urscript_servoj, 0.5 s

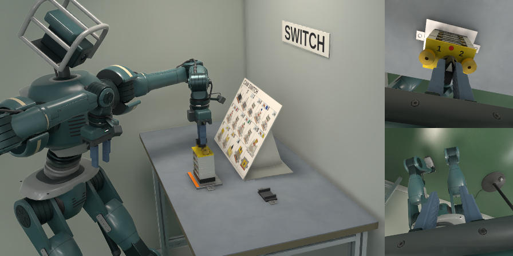R joints 111 41 -89 128 -59 92 -92, 276 -120 1023, -17 -1 -99, 0 -100 1, 33. L joints 91 70 -83 124 95 -97 -75, 363 280 956, 0 0 -100, 77 -64 0, 14. Torso joints 348. Base. Camera 1269 -998 1586, -56 75 -35, 82 57 -7
servoj([1.9370, 0.7156, -1.5546, 2.2366, -1.0243, 1.6130, -1.6069]) # right
rq_move(178) # right
servoj([1.5928, 1.2174, -1.4471, 2.1703, 1.6634, -1.6863, -1.3111]) # left
rq_move(223) # left
set_torso([0.348])
set_base([0.000, 0.000, 0.0000])

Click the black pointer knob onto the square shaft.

servoj([1.5647, 1.2211, -1.4609, 2.1754, 1.6326, -1.6583, -1.3129]) # left
rq_move(255) # left
set_base([0.000, 0.000, 0.0002])
